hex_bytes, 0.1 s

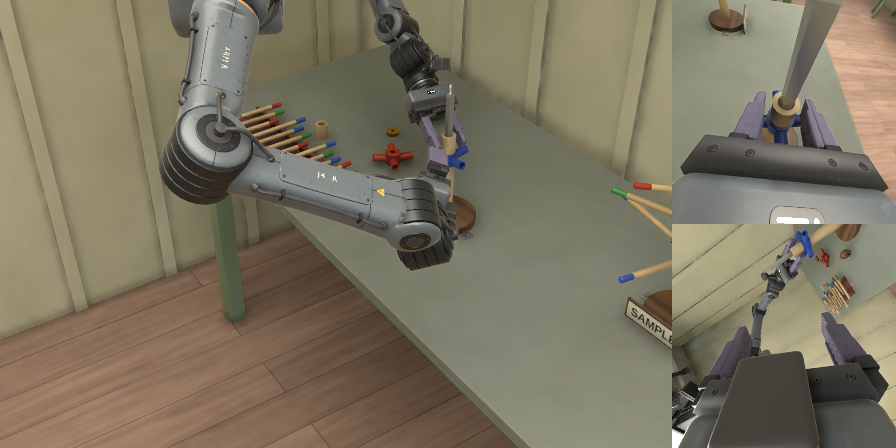R 117 825 1222, 9 18 98, -33 93 -14, 94. L 194 969 1575, 32 50 -81, -93 0 -37, 46. Base. Camera 1156, -2 59 80, 100 3 0

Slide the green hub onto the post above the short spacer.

8008008008008008000007FB8027A9800800800817800800800
